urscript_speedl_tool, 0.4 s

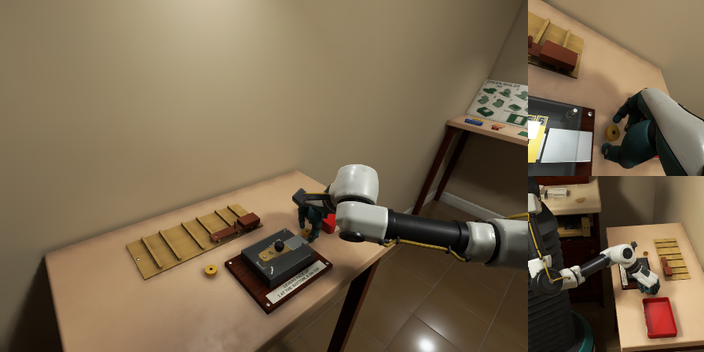R 148 432 538, -1 100 3, -29 -3 96, 21, tips 15 22 125, 15 72 125, 6 43 74, -10 40 66, -21 39 59. Base. Camera 1313, 4 47 88, 100 -9 0

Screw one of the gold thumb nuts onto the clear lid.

speedl(in_tool([0.000, 0.000, 0.000, 0.00, 0.00, 0.00]), a=5)
rq_move(255)
set_thumb([0.001, 0.019, -0.002])
set_index([0.000, -0.024, 0.003])
set_middle([0.000, 0.000, 0.000])
set_ring([0.000, 0.000, 0.000])
set_little([0.000, 0.000, 0.000])
set_base([0.000, 0.000, 0.000])
